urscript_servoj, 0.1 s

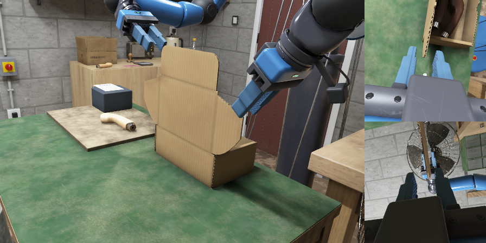R joints 4 33 65 63 -97 95, 627 -54 1115, 0 88 -47, -100 0 0, 31. L joints 17 37 56 35 -103 -102, 626 250 1032, 0 -59 -81, -100 0 0, 29. Torso joints 831. Base. Camera 1055 574 1179, -61 -72 -33, -77 63 6
servoj([0.0659, 0.5735, 1.1407, 1.0946, -1.6944, 1.6663]) # right
rq_move(170) # right
servoj([0.2941, 0.6525, 0.9850, 0.6125, -1.7924, -1.7722]) # left
rq_move(176) # left
set_torso([0.831])
set_base([0.000, 0.000, 0.0000])

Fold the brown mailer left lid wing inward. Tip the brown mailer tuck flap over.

servoj([0.0362, 0.5650, 1.1290, 1.0894, -1.6601, 1.6626]) # right
rq_move(189) # right
servoj([0.2778, 0.6467, 0.9492, 0.6099, -1.7506, -1.7825]) # left
rq_move(190) # left
set_base([0.000, 0.000, -0.0001])
